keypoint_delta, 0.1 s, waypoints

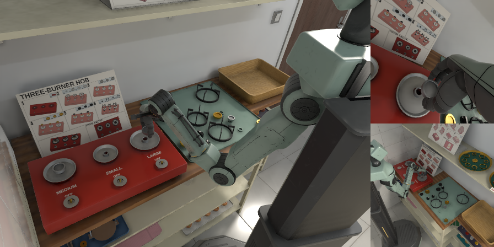R -94 766 834, 1 100 0, -34 0 94, 46, tips 19 22 148, 31 88 150, 8 88 149, -14 52 68. Base. Camera 909, 6 65 76, 100 -9 0

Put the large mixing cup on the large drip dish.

R489498495494500514503500487t501519496i499489498m500490497r500500500 B500500501
